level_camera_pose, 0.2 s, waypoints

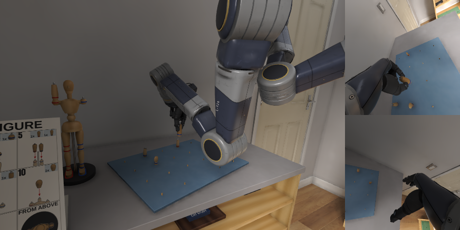R 323 26 835, 0 100 0, -19 0 98, 96, tips 15 -12 123, 21 106 124, 4 106 125, -13 107 122, -28 104 102. L 37 218 735, 1 100 1, -50 1 -87, 5, tips 15 -33 124, 15 -63 125, 7 -44 69, -10 -41 61, -22 -40 55. Base. Camera 394, 1 22 97, 100 -4 0
R581506459500600500481500598096t500500500i500500500m500500500r500500500l500500500 L509555434501600501450501413005t500500500i500500500m500500500r500500500l500500500 B500500500

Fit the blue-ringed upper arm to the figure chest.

L498548432501600500455500411000t500497499i500504499l501500499
